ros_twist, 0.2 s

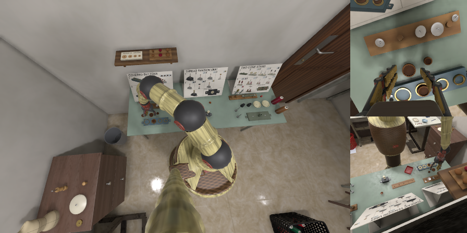R 516 351 35, 0 0 -100, -33 -94 0, 71. Base. Camera 35 189 1127, 35 -6 -93, -17 -99 1

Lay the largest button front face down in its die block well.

twist: {linear: {x: -0.004, y: 0.000, z: -0.021}, angular: {x: 0.02, y: 0.02, z: 0.00}}
gripper: {position: 0.033}
cmd_vel: {linear: {x: 0.000, y: 0.000}, angular: {z: 0.00}}
